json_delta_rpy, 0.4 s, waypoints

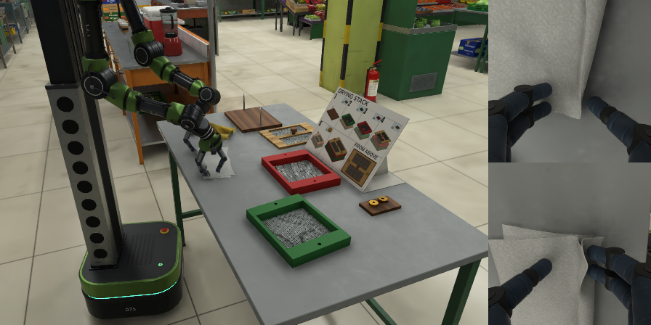R 424 -277 24, -3 -1 -100, -98 -21 4, 37, tips 0 -28 146, 12 27 147, -12 26 146. L 376 -59 23, 4 1 -100, -98 -21 -4, 38, tips 0 28 145, 12 -27 146, -12 -27 147. Base. Camera 417 -1609 746, 9 88 -46, 99 -11 -1

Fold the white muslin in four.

{"right": {"position": {"x": -0.2, "y": -0.1, "z": 14.3}, "grip": 0.31, "thumb": {"thumb_x": 0.0, "thumb_y": -0.6, "thumb_z": -0.1}, "index": {"index_x": 0.0, "index_y": 0.6, "index_z": -0.1}, "middle": {"middle_x": 0.0, "middle_y": 1.2, "middle_z": 0.0}}, "left": {"position": {"x": 3.4, "y": 2.1, "z": 12.0}, "rotation": {"roll": 0.1, "pitch": 0.1, "yaw": 3.5}, "thumb": {"thumb_x": 0.0, "thumb_y": -1.1, "thumb_z": 0.1}, "index": {"index_x": 0.0, "index_y": 0.8, "index_z": 0.0}, "middle": {"middle_x": 0.0, "middle_y": 1.7, "middle_z": 0.3}}, "base": {"forward": 0.0, "left": 0.2, "turn_left": 0.0}}
